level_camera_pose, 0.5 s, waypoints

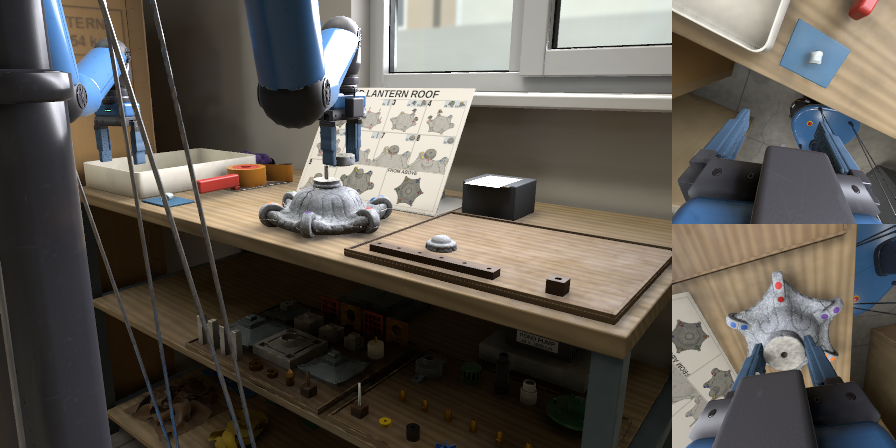R 8 154 1101, 0 100 0, -69 0 -72, 56. L -491 175 1285, 0 100 0, 90 0 -44, 94. Base. Camera 296, 0 25 97, 100 1 0
R502539525500600500431500428056 L377544571500600500590500456094 B500500500

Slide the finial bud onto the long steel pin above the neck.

R496539531500600500431500428052
